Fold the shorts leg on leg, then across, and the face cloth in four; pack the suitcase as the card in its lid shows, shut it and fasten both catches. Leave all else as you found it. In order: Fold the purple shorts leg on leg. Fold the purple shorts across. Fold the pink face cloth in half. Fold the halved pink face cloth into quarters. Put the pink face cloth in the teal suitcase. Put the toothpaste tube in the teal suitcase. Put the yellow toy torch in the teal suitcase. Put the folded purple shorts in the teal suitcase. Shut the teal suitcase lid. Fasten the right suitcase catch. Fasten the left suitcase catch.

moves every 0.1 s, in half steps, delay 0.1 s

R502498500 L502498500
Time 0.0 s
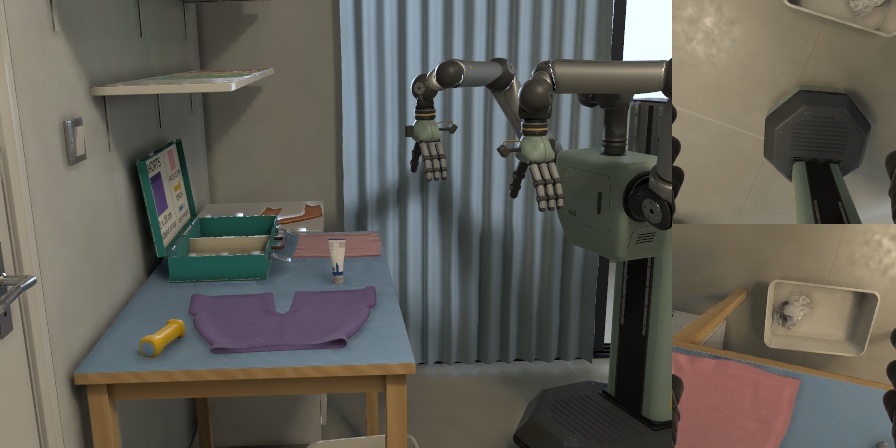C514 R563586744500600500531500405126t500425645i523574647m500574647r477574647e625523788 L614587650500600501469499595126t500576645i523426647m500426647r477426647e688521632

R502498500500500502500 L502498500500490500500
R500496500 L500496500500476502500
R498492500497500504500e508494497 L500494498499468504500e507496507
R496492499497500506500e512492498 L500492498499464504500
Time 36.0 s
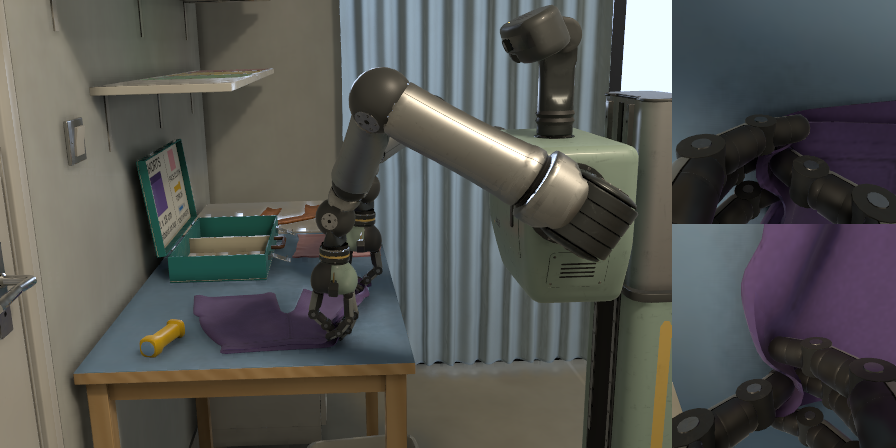C514 R512635644495600500400495501000t500497641i523500643m500513647r477495640e562542696 L496637579495600499401495509000t500500640i523505640m500485648r477498643e519520519

R486464498m500478491 L492480497
R486464500r500499500 L492480497500498502500m500524490r500509496
R482462498 L492478497
R482464498 L491478495
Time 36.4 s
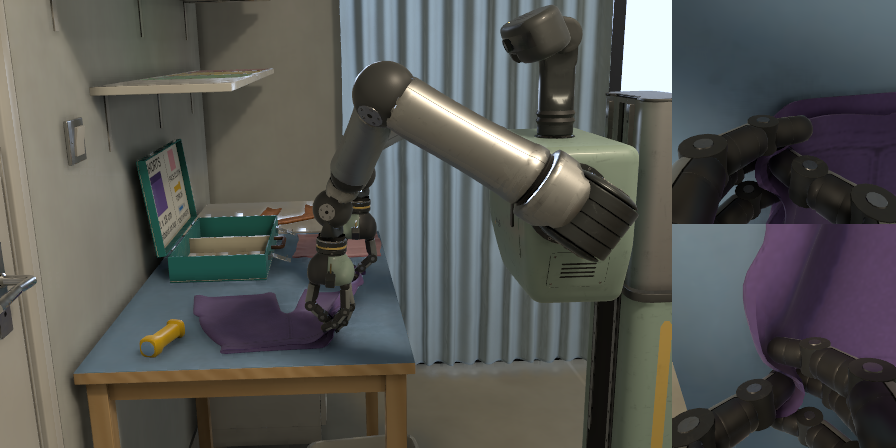C514 R509627644494600500400494500000t500498641i523500643m500513647r477494640e562539695 L494632579494600499400494508000t500500640i523507639m500485648r477499643e520518519

R482466498502498502500t500521486 L491478495502498502500
R480466497 L488480496
R480466497 L488480496t500482488
R478468497r500499500 L488480498500498502500
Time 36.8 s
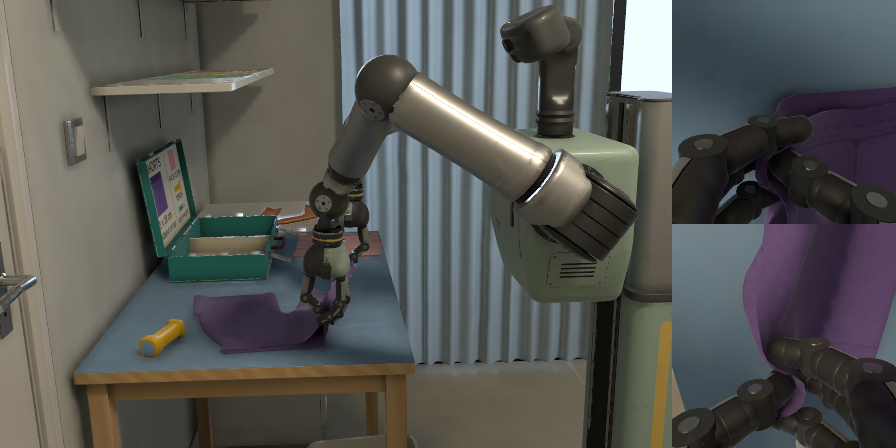C514 R504619644493600500400493499000t500498641i523500643m500514647r477494640e560535693 L492627578493600500400493507000t500500640i523507639m500485648r477499643e522515517

R476468497500498502500 L488482498
R474470499 L486482496500498502500
R474470497 L486482496r500509496
R474470497502500502500e488478484 L486482496502498502500
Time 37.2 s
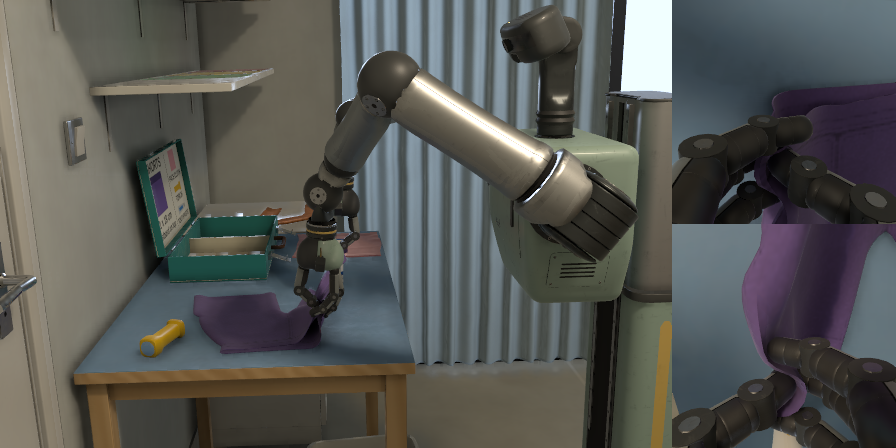C514 R499613643492600500400492498000t500498641i523499642m500514647r477493640e558532691 L489624578492600500400492506000t500499639i523507639m500485648r477499643e522514517

R472472496501498504500e488478482 L484484496502496502500m500525490e506492503
R470474496 L484484496e507494507
R470476498500498502500 L484484496500498502500i500501500e503498506
R470476498500498502500 L484486496500498502500
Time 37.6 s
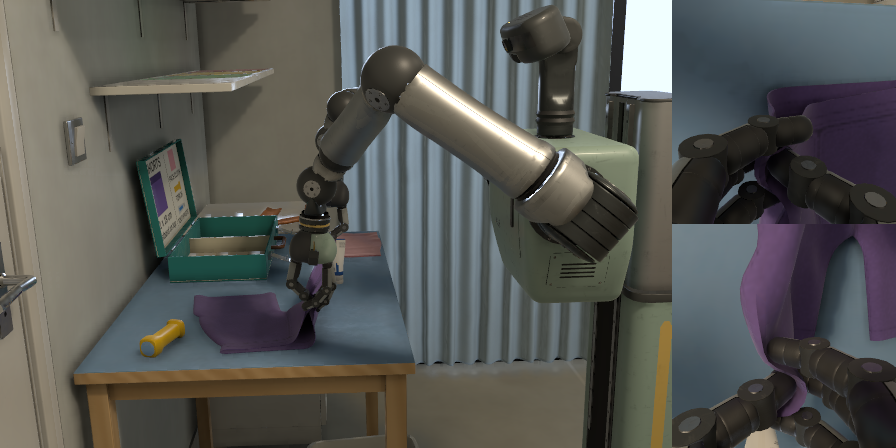C514 R492607643490600500400491497000t500498641i523499642m500514647r477493640e555528688 L485621578491600500400491504000t500499639i523507639m500485648r477500643e524512517

R468476496e485476478 L482486496500496502500
R468478496502498502500e487468474 L482486496499496504500
R468480498e485474476 L482486496
R466482497499498504500e483484480 L482488496502498502500
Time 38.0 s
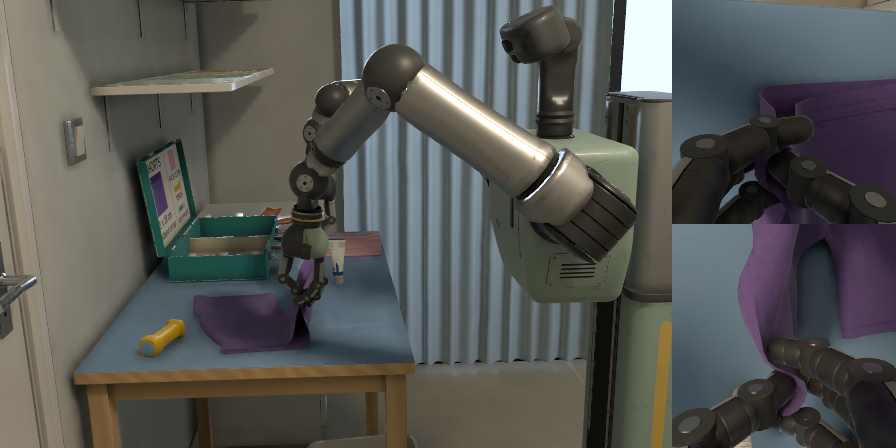C514 R485603643490599500401490496000t500498641i523499642m500514647r477493640e553523683 L481618578489599500401489502000t500499639i523507639m500485649r477501643e524512518

R466484497 L482490496502498502500
R466484495i500493497 L482492496500496502500
R466486495501498504500 L482492496500496502500
R464488497 L480492495
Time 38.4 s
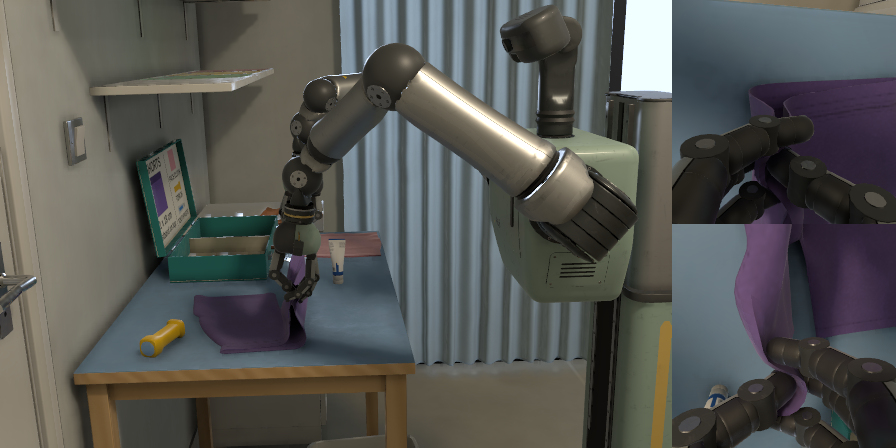C514 R476599642488599500401488495000t500498641i523499642m500514647r477493640e548519678 L476616577488599500401488499000t500499639i523508639m500485649r477501643e524512518

R464490497m500477491 L480492495501498504500
R464492495500498502500 L480494495501496504500
R464492495r500499499 L480494495e492514503
R466494497501498504500m500476490 L482496496500498502500e490518503
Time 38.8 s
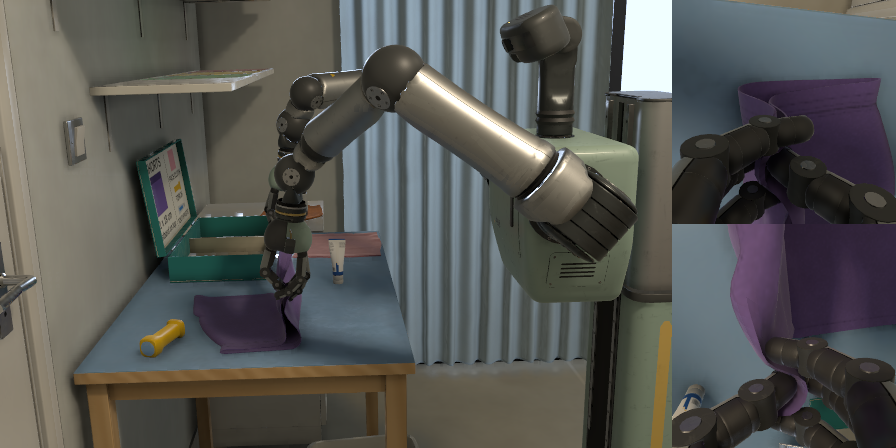C514 R469598642486599500401486494000t500499641i523498642m500514648r477493640e544519675 L472614577486599500401486498000t500499639i523508639m500485649r477501643e524512518

R464496497 L482496496499498504500e490518503
R464498497499498504500 L480498495499496504500e491514505
R466500497i500493496 L480498495
R466500497502498502500 L482500496502498502500
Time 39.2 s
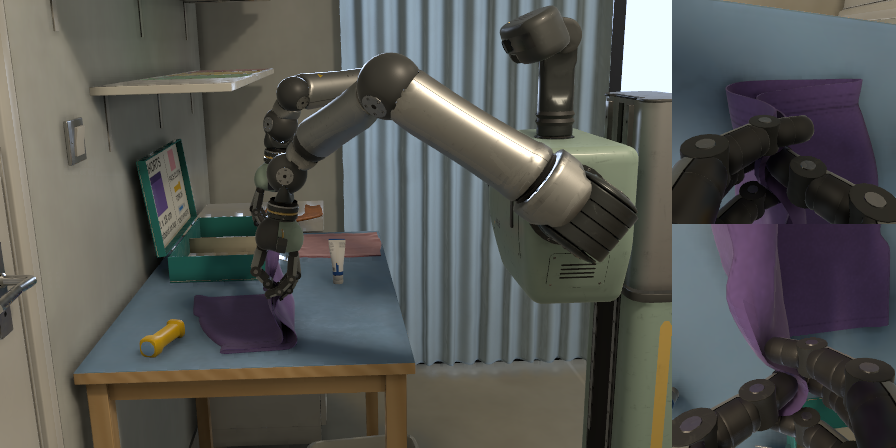C514 R460598642484599500401484493000t500499640i523498642m500514648r477492639e540519670 L467614577485599500401485496000t500499639i523508639m500485649r477501643e522515518

R466504495501498504500 L482500496501498504500e490518503
R466504495 L482502496499496504500e487522504
R466506497500498502500i500494497 L482502496500496502500e489522507
R466508497500498502500 L482502496
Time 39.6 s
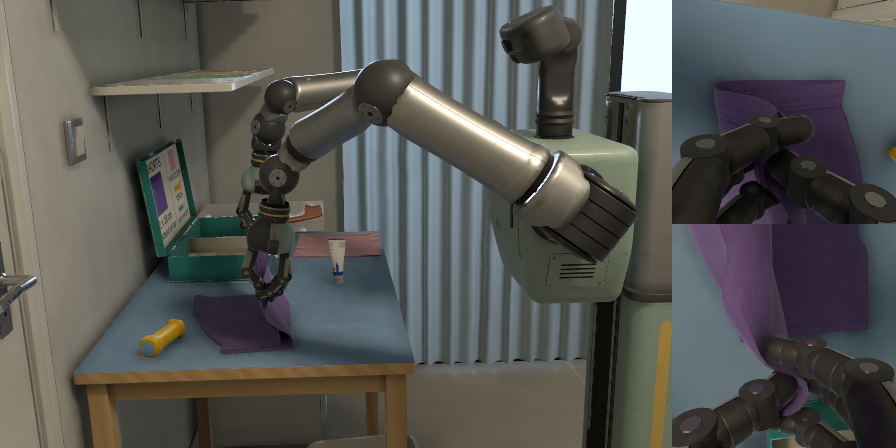C514 R451599641483598500402483492000t500499640i523498642m500514648r477492639e533520664 L463615576483598500402483493000t500499639i523508639m500485649r477501643e520519519

R468510496499498504500 L482506496502498502500
R468510496 L482506498501496504500
R468512498502498502500 L484506496e489520507
R470514498502498502500 L484506496500498502500e487524506
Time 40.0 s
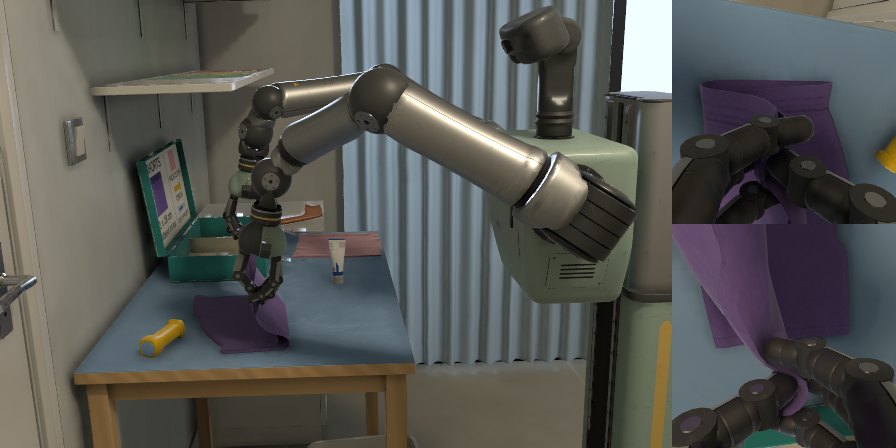C514 R445601641481598500402481490000t500499640i523497642m500514648r477492639e530522662 L459616576481598500402482491000t500499639i523508639m500485649r477501643e519520520

R472514496 L485508494500498502500e487524504
R484510498500500502500
L500500498
R504496501
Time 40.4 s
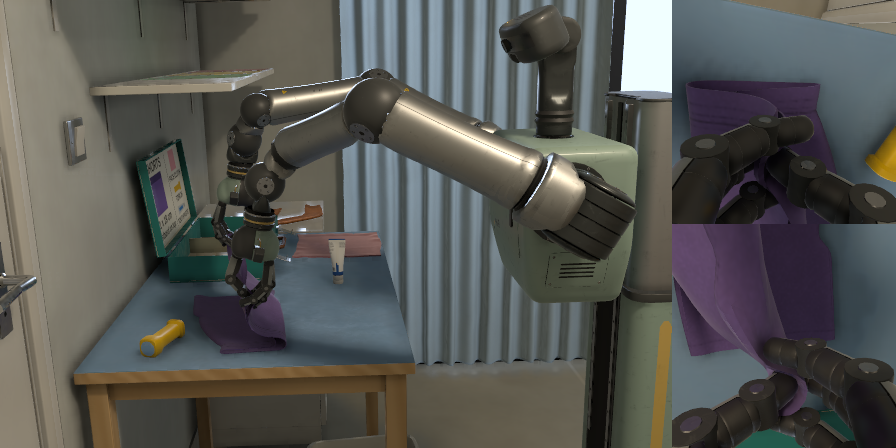C514 R439605641481598500402481489000t500499640i523497642m500514648r477492639e526524657 L455618576481598500402481490000t500499639i523508639m500485649r477501643e517524520

hold
hold
hold
hold
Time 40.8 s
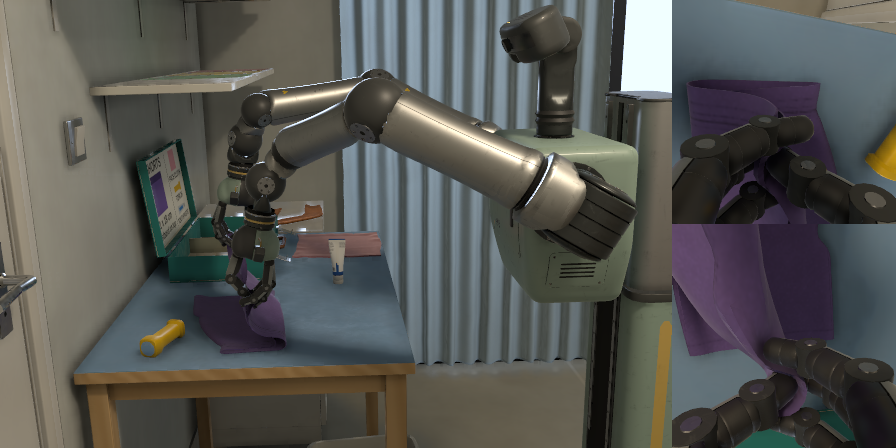C514 R439605641480598500403480490000t500499640i523497642m500514648r477492639e526524658 L455617576480598500402480490000t500499639i523508639m500485649r477501643e517524520

R508492499501500504500 L506496497
R516488500501500508500 L510494497
R520486501499500510500 L514490498500502500500
R522484501499502510500e523506537 L514492500
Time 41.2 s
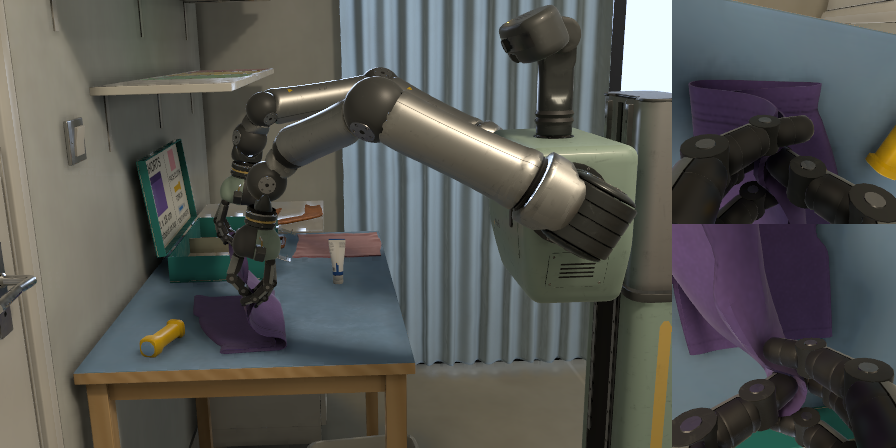C514 R440604641477597500403477490000t500499640i523497642m500514648r477492639e528523661 L456617576480598500402480490000t500499639i523508639m500485649r477501643e517523520

R522482499499502510500e523510537 L514492500498502498500
R524484499501500510500e524510535 L514492498
R526482499501500510500 L516490498500502498500
R528480500499502508500 L518490498500502498500
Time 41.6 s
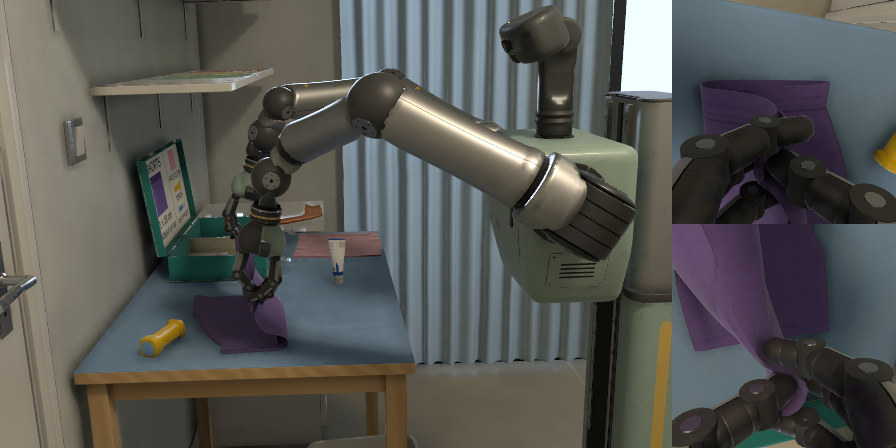C514 R445601641469595500405469490000t500499640i523497642m500514648r477492639e534525669 L459615576481598499402481492000t500499639i523508639m500485649r477501643e518522520

R531480498 L520492499500502498500
R530482500500500502500 L518492498500502498500
R530480500 L518492498
R532480500500502498500 L520490499498500498500
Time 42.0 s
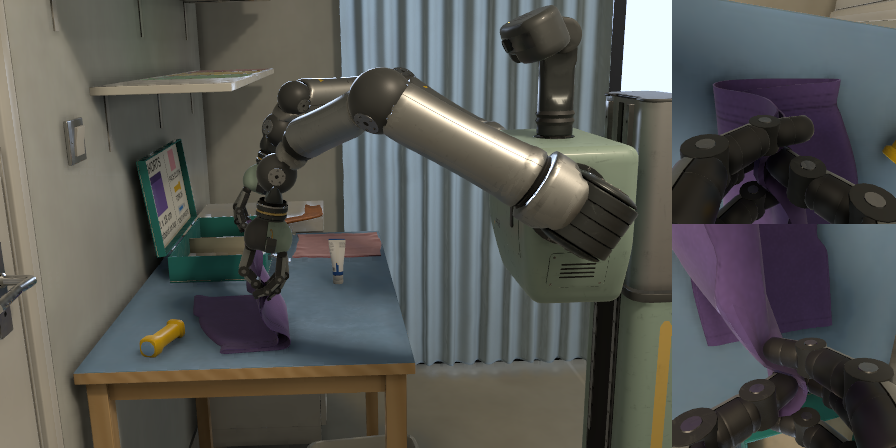C514 R451597642466594500406466491000t500499640i523497642m500514648r477492639e541524676 L463613577483599500402483494000t500499639i523508639m500485649r477501643e519520518

R534478501501502496500e516484502 L520490499499500496500
R534478501499502494500e516480500 L520492501501502496500
R534480499499500494500 L520492499
R534482501501500494500 L520492499500502498500
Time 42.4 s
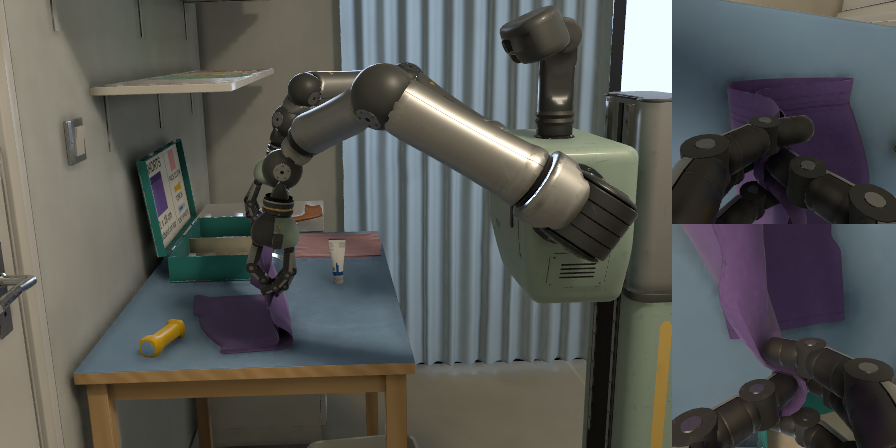C514 R457593642469595500405469493000t500499640i523497642m500514648r477492639e544522677 L467612577485599500401485495000t500499639i523508639m500485649r477501643e520519518

R534486501501502492500 L520496499
R532486500499502492500 L520496501501500496500
R532486500499500492500 L520496499501500496500
R532488500501500492500 L518496498
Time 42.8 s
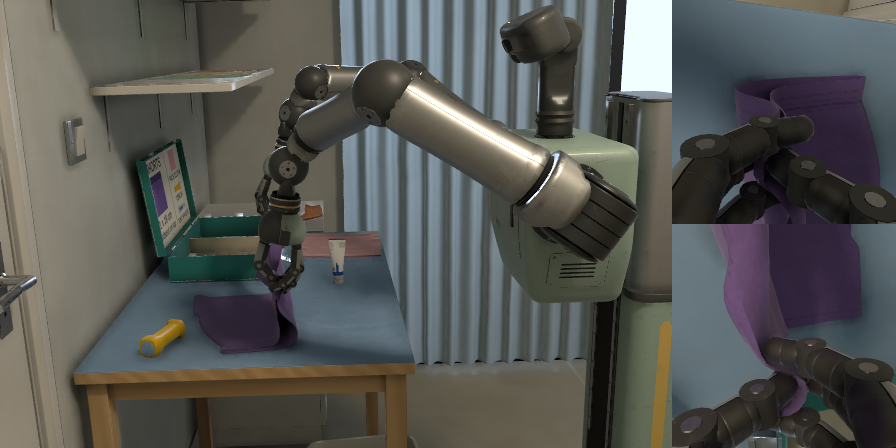C514 R464591642473596500404473494000t500499640i523498642m500514648r477492639e547520678 L470611578487599500401487495000t500499639i523508639m500485649r477501643e520517516

R530490500501502492500e508488497 L518496498498502498500
R530490500499502492500e511484495 L517496496
R526492499499500494500e509484495 L517498496500500498500
R526492499501500494500e507486495 L515498496500500498500
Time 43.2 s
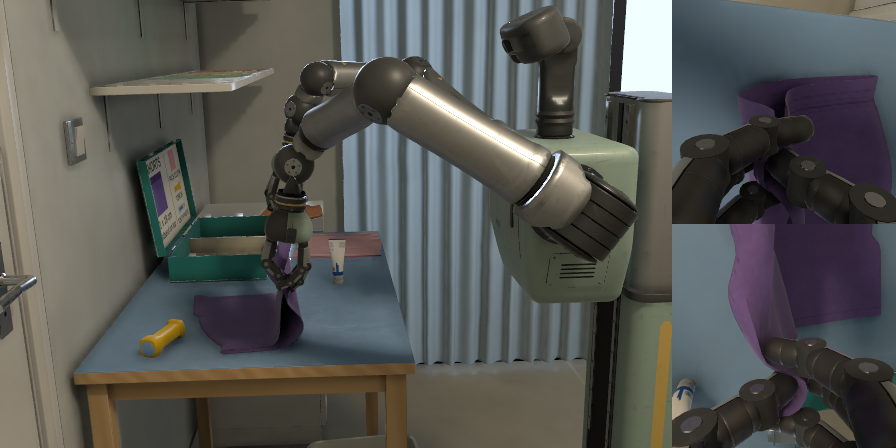C514 R470589642478598500403478495000t500499640i523498642m500514648r477492639e549518678 L474610578488599499401488497000t500499639i523508639m500485649r477501643e521516516

R524492499501500494500e505486493 L514498498
R520494501501500494500e503486492 L512498498500500498500
R512496500501500496500e501492494
hold
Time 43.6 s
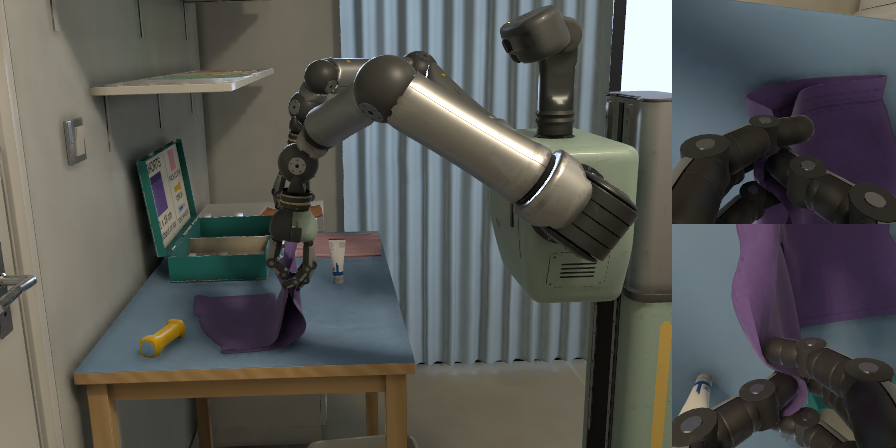C514 R474589642482598500402482495000t500499640i523498643m500514648r477492639e552515678 L477610578490599500401490497000t500499639i523508639m500485649r477501643e521516515

R504498501
hold
L503500496
hold
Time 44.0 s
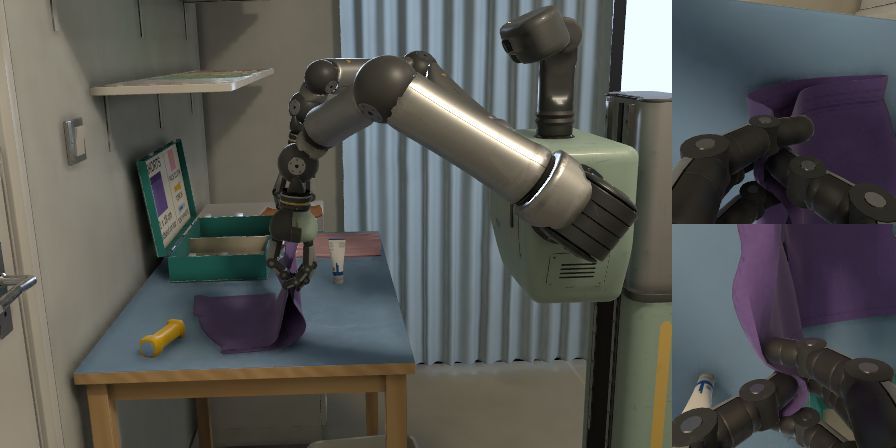C514 R474589642482598500402482495000t500499640i523498643m500514648r477492639e552515678 L476610578490599500401490497000t500499639i523508639m500485649r477501643e521516515

R502496498
hold
hold
hold
hold
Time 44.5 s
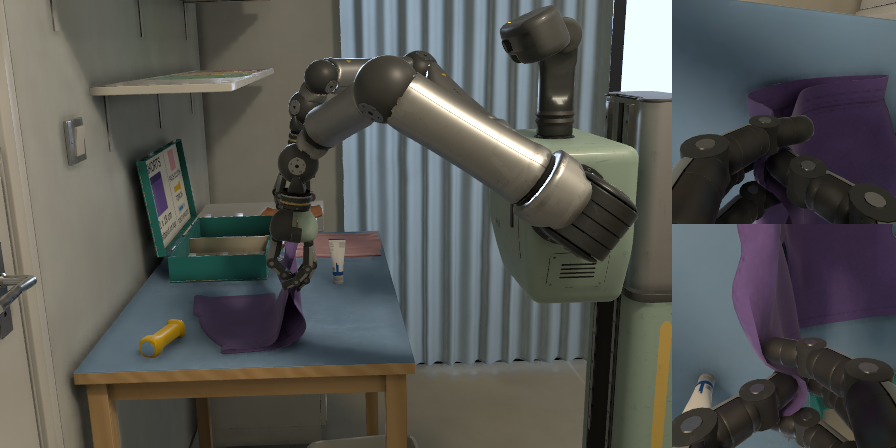C514 R474589642482598500402482495000t500499640i523498643m500514648r477492639e552515677 L476610578490599500401490497000t500499639i523508639m500485649r477501643e521516515

hold
R508496499500500498500 L504500497
R514496500 L506500497
R520494501500502498500 L508498497
R522494501501502496500 L510498497498502498500
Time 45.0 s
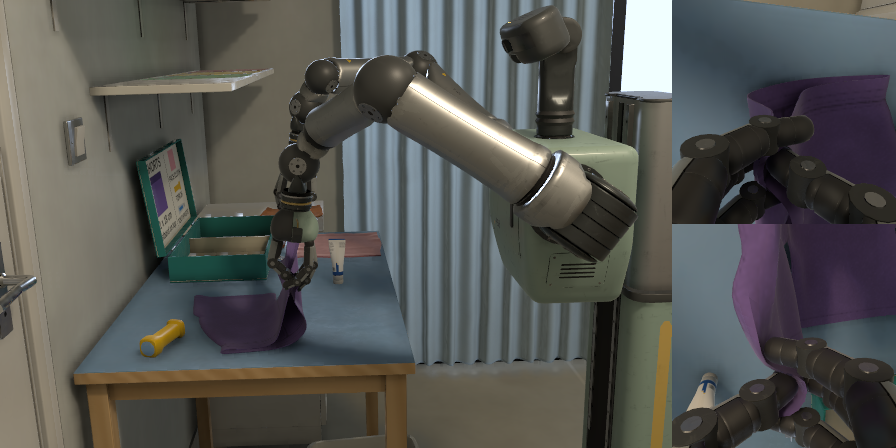C514 R475589642483599500402483495000t500499640i523498643m500514648r477492639e552515678 L477610578490599500401490497000t500499639i523508639m500485649r477501643e521516515

R524494501499502496500 L513498496
R524494501499502496500 L513500496
R526494501501502496500 L512498498
R526494501501502496500 L512498498
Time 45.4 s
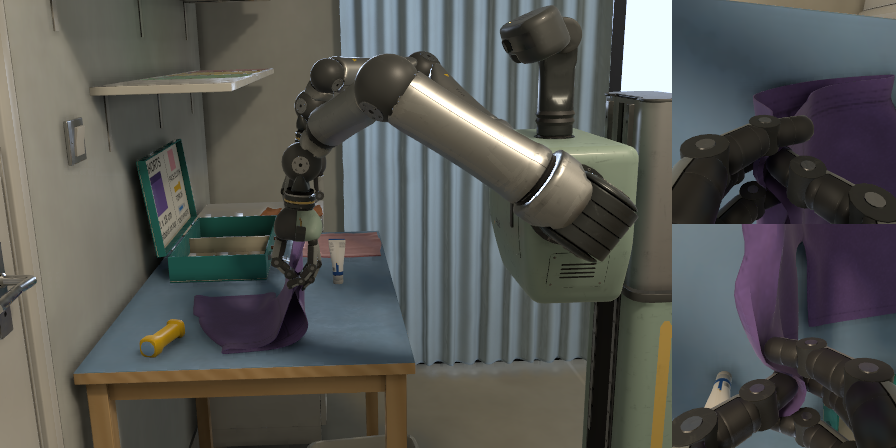C514 R480588643486599500401486497000t500499640i523498643m500514648r477492639e554516679 L479610578491600499400491498000t500499639i523508639m500485649r477501643e521515515

R526494501501500496500e510492499 L513500496
R524494501501500496500e511486495 L511500495500500498500
R520492499501502496500e509486495 L509498495
R518494500i500493496e506490497 L507500495
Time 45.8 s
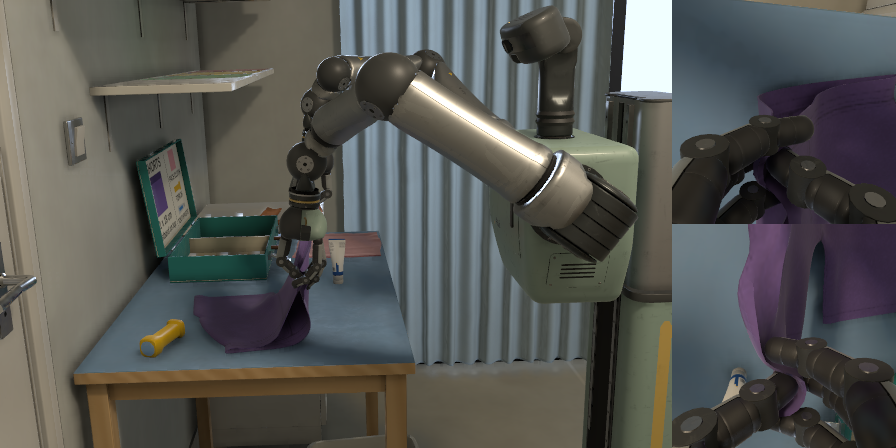C514 R485588643488599500401488498000t500500640i523498643m500514648r477492639e557514680 L481609579491600500400491498000t500499639i523508639m500485649r477501643e521515514

R512496502500500498500e504494497 L505500495
hold
hold
hold
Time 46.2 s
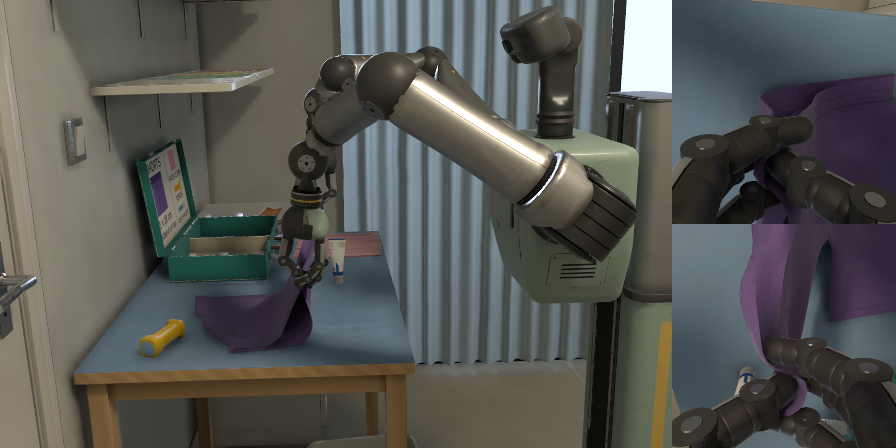C514 R487588643489599500401489499000t500500640i523498643m500514648r477492639e558513680 L482609579492600500400492499000t500499639i523508639m500485649r477501643e521515514

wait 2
R496498499 L499502494
R490502499500498502500 L495504493
R486504498 L491504493500498502500
R484504500500498502500 L491504495500496502500
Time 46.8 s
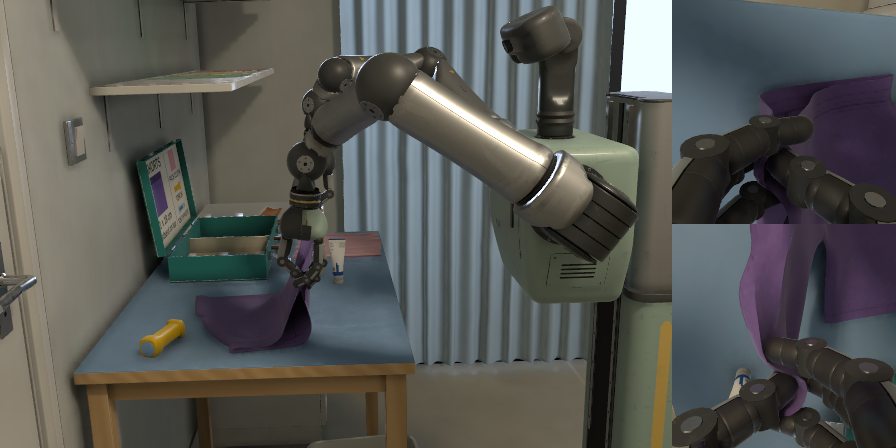C514 R485588643488599500401488498000t500500640i523498643m500514648r477492639e557513679 L481609578491600500400491499000t500499639i523508639m500485649r477501643e521515514

R482506498499496504500 L491504495
R482506498501496504500 L491504493500496502500
R482506498501498504500 L491504493
R480506497501498504500 L491504495500496502500
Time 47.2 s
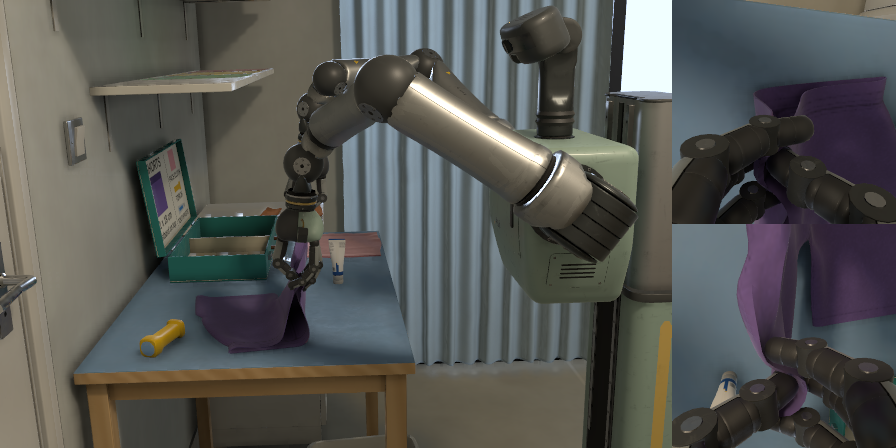C514 R481590643486599500401486496000t500500640i523498643m500514648r477492639e555514679 L479610578490600500401490496000t500499639i523508639m500485649r477501643e521516514

R478508497499496504500 L489504494500496502500
R476508497499496504500 L489504494
R476510497501498504500 L488504496501498504500
R476508497501498506500 L488504496501496504500
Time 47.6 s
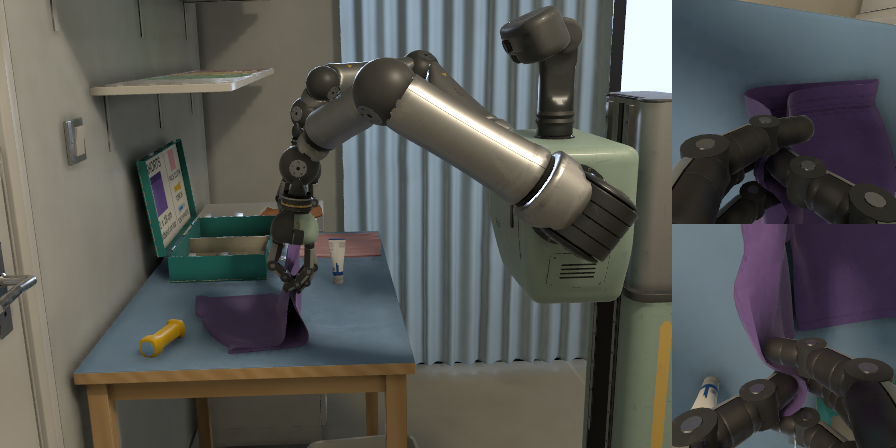C514 R475593643484599500401484495000t500500640i523498643m500514648r477492639e553515678 L476611578489599499401489494000t500499639i523508639m500485649r477501643e520517515

R476510497501496506500e487500492 L489504494499496504500
R476510497499496506500 L489504494499496504500
R474510497499498506500 L486504496
R472510496501498506500 L486504496502498502500
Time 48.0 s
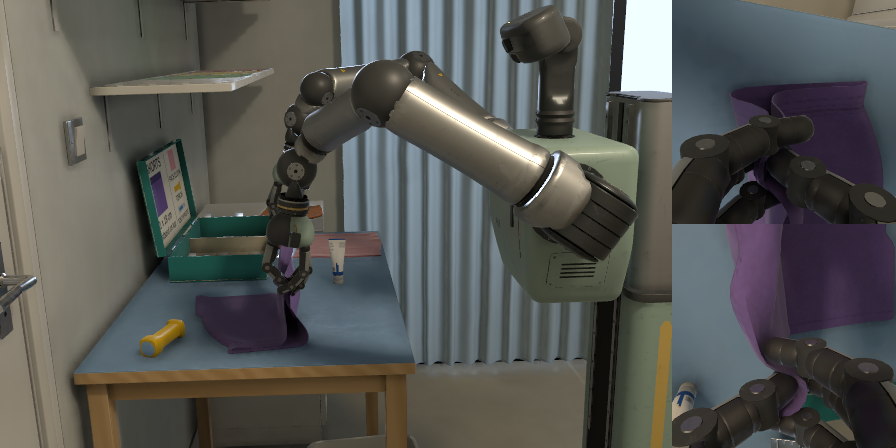C514 R470595642479598500402480493000t500500640i523498643m500514648r477492639e550515676 L473612577486599499401486491000t500498639i523508639m500485649r477501643e520517515

R471510494501496506500e477514493 L486504496501498504500
R471508494501496506500e476522499 L487504494
R472508496501498506500 L486504496500498502500
R470508496501498508500 L484504496500496502500
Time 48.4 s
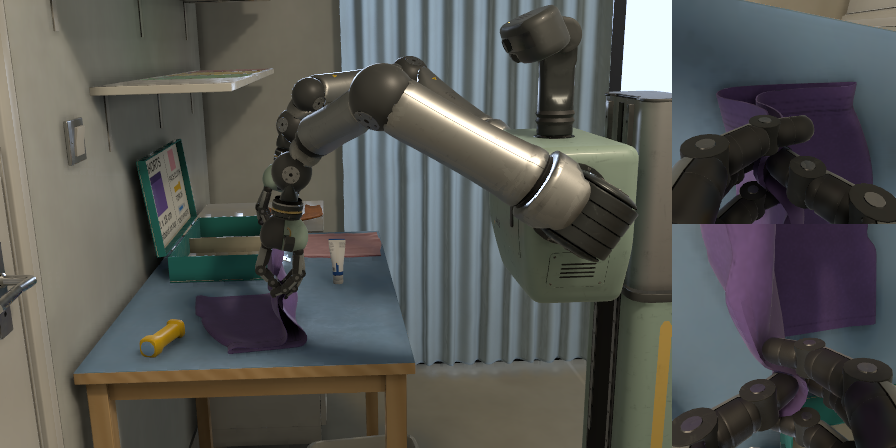C514 R462598642475597500404475490000t500500640i523497642m500514648r477492639e545519676 L469614577485599500402485490000t500498639i523508639m500485649r477501643e519519516

R470506496501498508500 L485504494
R468506496501498508500i500495497e480518495 L487506494501498504500
R469506494499498506500e478524497 L486506496501498504500
R470510496499498504500 L485506494
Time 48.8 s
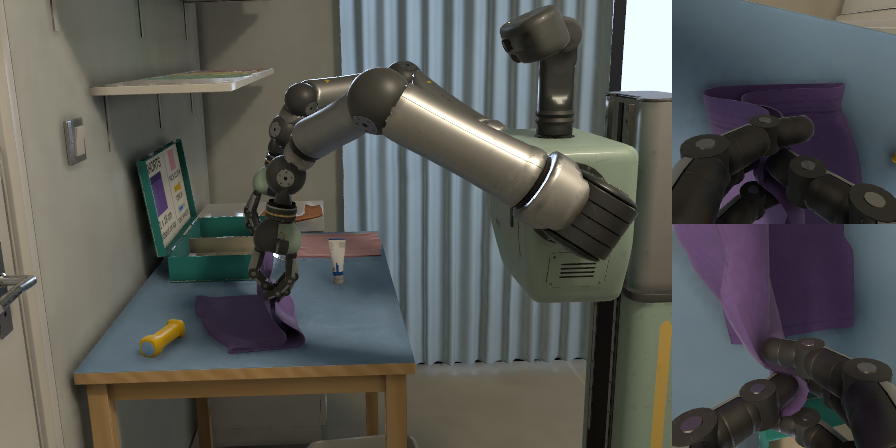C514 R455600641471596500405471489000t500500640i523496642m500515648r477492639e543521675 L466615577483598500402483488000t500498639i523508639m500485649r477501643e518520516

R468512496501498504500 L484506496500498500500
R468512496501498504500 L486508496500496500500
R470512496501498504500e475520489 L487508494
R468512498499498504500e475528493 L487506494502498502500m500526489
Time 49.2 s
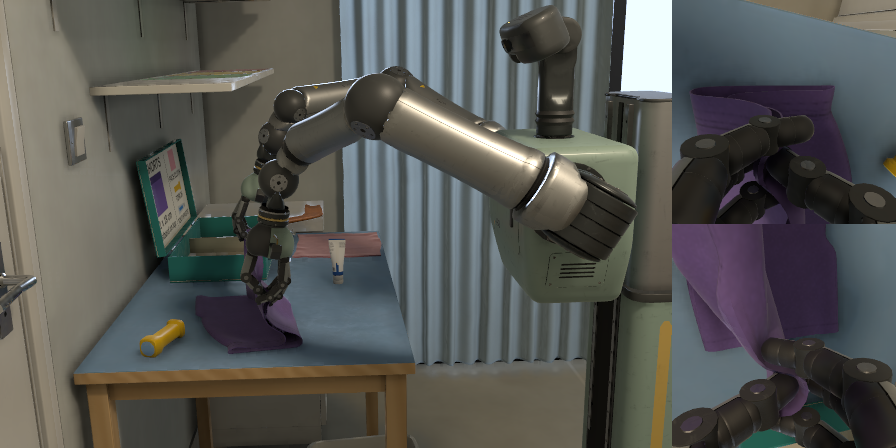C514 R448603641468595500406469488000t500500640i523496642m500515648r477492639e538524672 L463617576483598499402483486000t500498639i523508639m500485649r477501643e517522517

R468516498499498504500 L486506496
R470516498 L486508496500498502500
R472516496 L487510494500498502500
R474516497502500502500 L489508494
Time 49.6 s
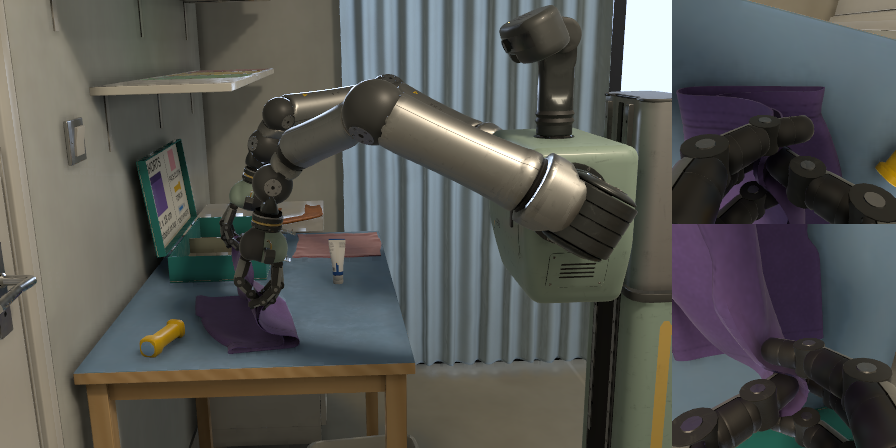C514 R440607640467594500406467487000t500500640i523496642m500515648r477492639e532528669 L459619576481598499403482485000t500498639i523508639m500485649r477501643e516525519

R474516497 L489510494502498502500
R476516499 L491510495
R486510500 L495504495
hold
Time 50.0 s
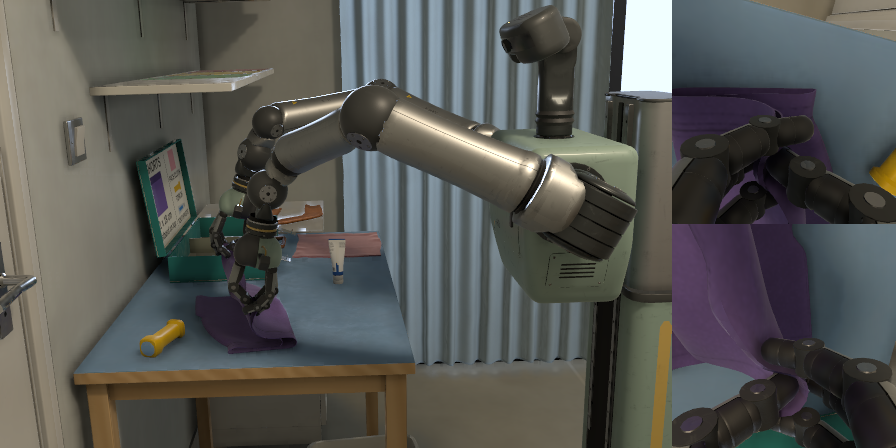C514 R435611640466594500407467487000t500500640i523496642m500515648r477492639e529530667 L456621575481598500403481484000t500498639i523508639m500485649r477501643e516526519

hold
L504498497
R502496498500498500500 L503498496500498500500
hold
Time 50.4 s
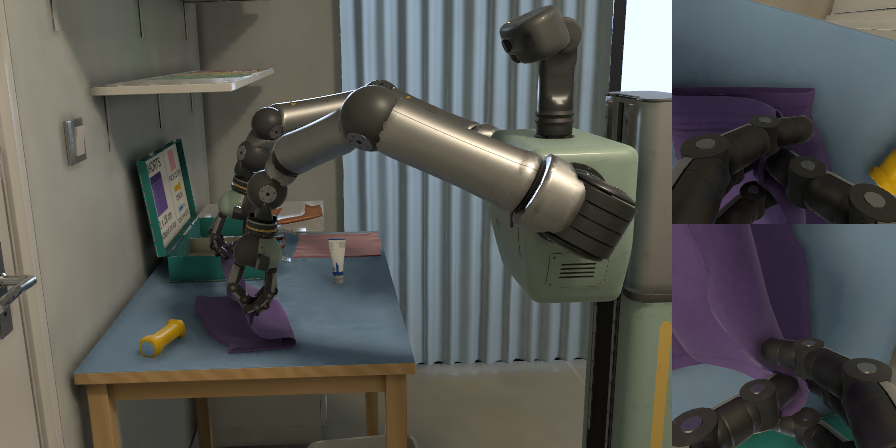C514 R435611640466594500407466486000t500500640i523496642m500515648r477492639e528531666 L456621576481598500403481484000t500498639i523508639m500485649r477501643e516527519

R502496500
Lt500483489
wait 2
Li500501500
Lr500508496
R502498500
R498504500 L501500496
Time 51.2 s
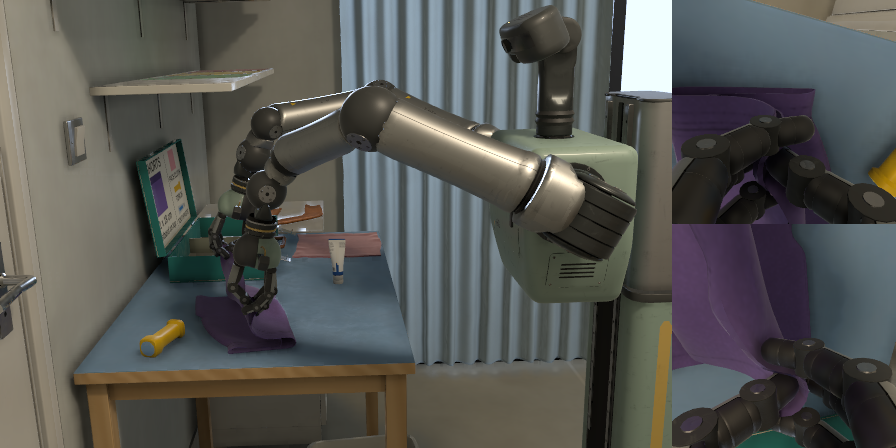C514 R435611640466594500407467486000t500500640i523496642m500515648r477492639e528531666 L456621576481598500403481484000t500498639i523508640m500484649r477501643e515527519

R494510499 L497504496
R490516499 L495508495500498502500
R488520498502500498500 L493510495
R486522498 L493510495t500483488
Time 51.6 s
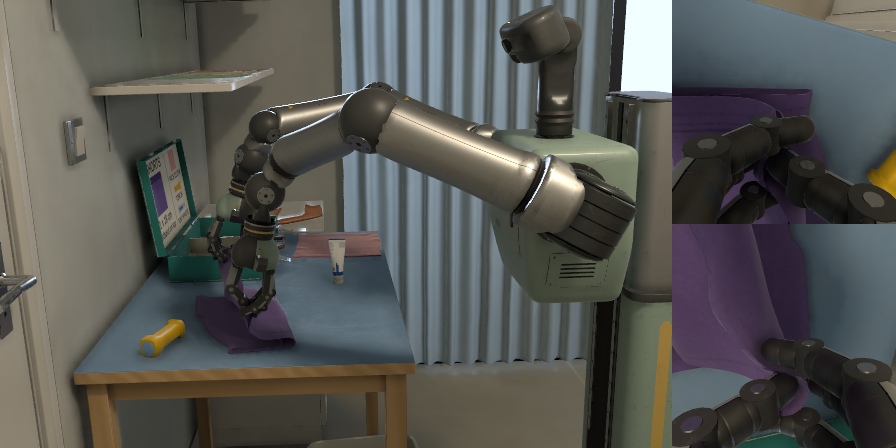C514 R433614640466594500407467486000t500500640i523496642m500515648r477492639e527532665 L455622575480598500403481483000t500498639i523508640m500484649r477501643e515528520

R484522498500498498500e478528483 L493510495502498502500
R484526498500498498500 L492512497
R484528498500500498500 L492512497500498500500
R482526498500500498500 L492514497500498500500
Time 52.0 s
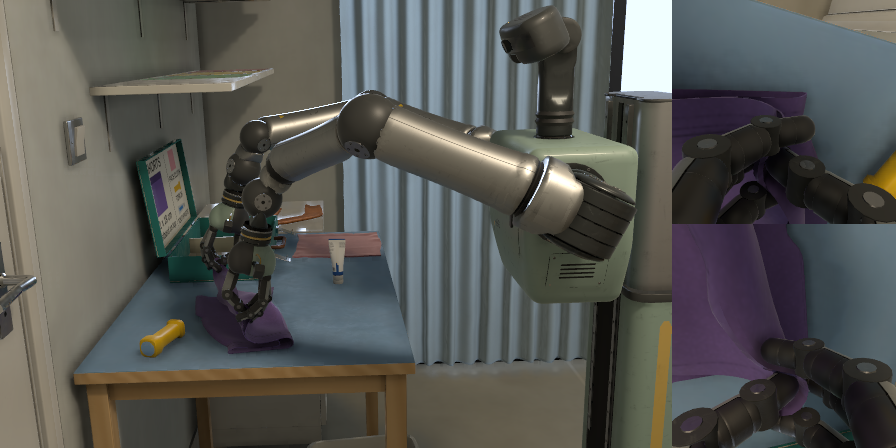C514 R430619639468595500406469485000t500500640i523496641m500515648r477492639e522537662 L453625575479598500404480482000t500498639i523508640m500484649r477501643e514530520

R484526498501498496500 L493514495e491524505
R484526496503498496500 L493514495e492526503
R484526496503498496500 L495512495500498500500
R484522498 L497512496
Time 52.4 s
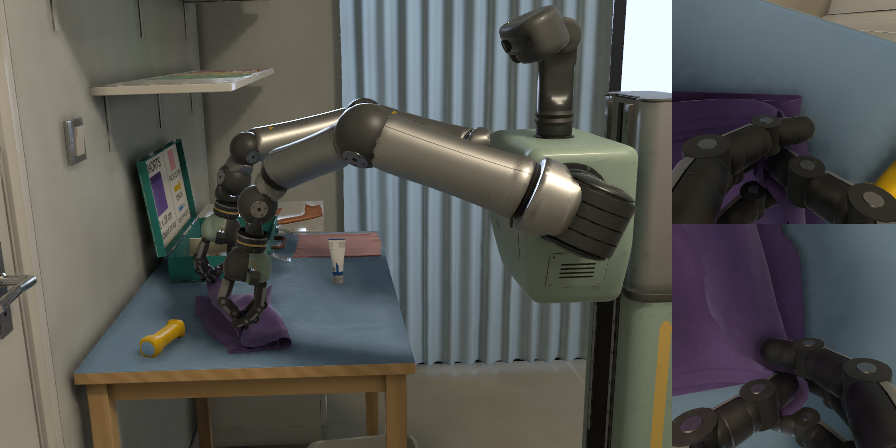C514 R425626639471596500406471484000t500500640i523496641m500515648r477492639e518541656 L450628575480598500404480481000t500498639i523508640m500484649r477501643e513534521

R486520500500500498500 L496512497
R490518501500500498500 L499510496502498502500
R490514499500500498500 L499508496
R496508497 L501504494
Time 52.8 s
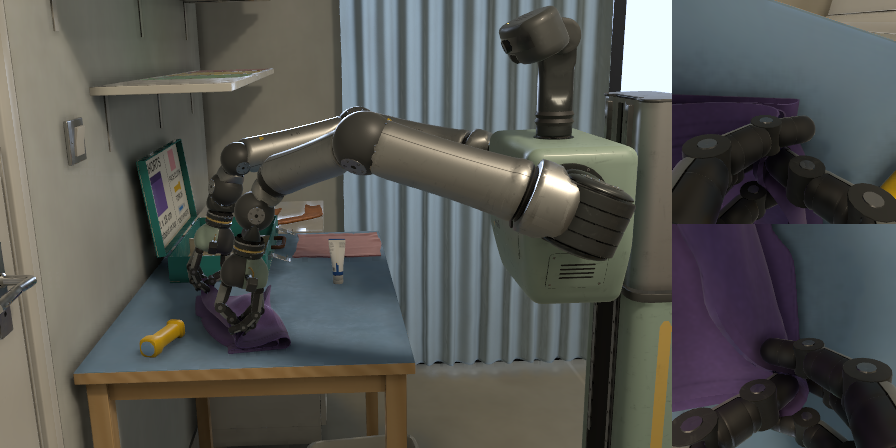C514 R422631639473596500405474483000t500500640i523496641m500515648r477492639e514545651 L449631575480598499404480480000t500498639i523508640m500484649r477501643e512536522

hold
R504496503502500500500
hold
R502496502
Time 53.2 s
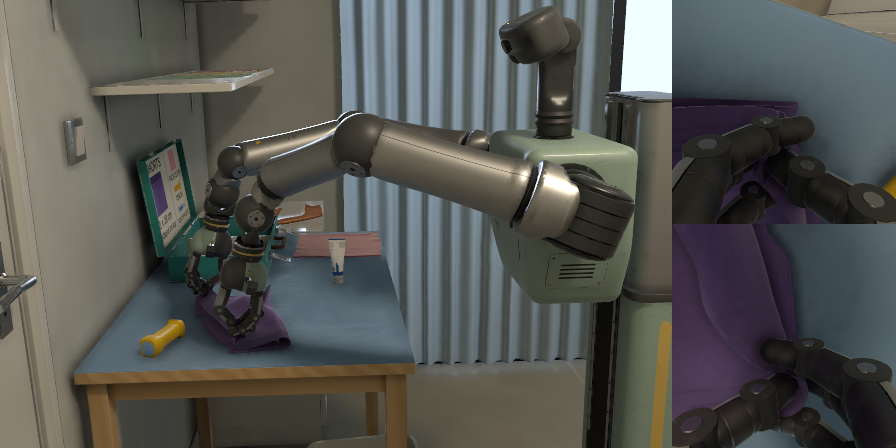C514 R421632638474597500405475483000t500500640i523496641m500515648r477492639e513546649 L449632575479598500404480480000t500498639i523508640m500484649r477501643e512537522

L503498496
hold
hold
R506498503500500500500 L506498497
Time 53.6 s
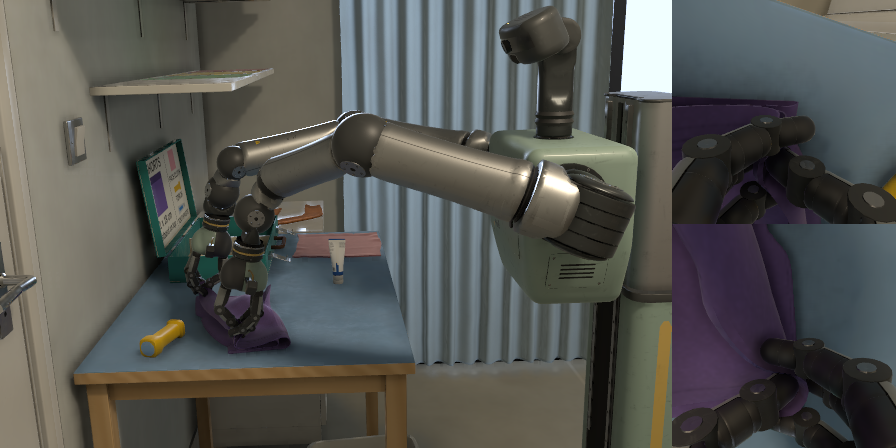C514 R421632638474597500405475483000t500500640i523496641m500515648r477492639e513546648 L449632575479598500404480480000t500498639i523508640m500484649r477501643e512537522

R510498503500500498500 L508498497500500498500
R514498504 L511498495
R516498504500502498500 L513500496500500498500
R516498504500502498500 L515498496
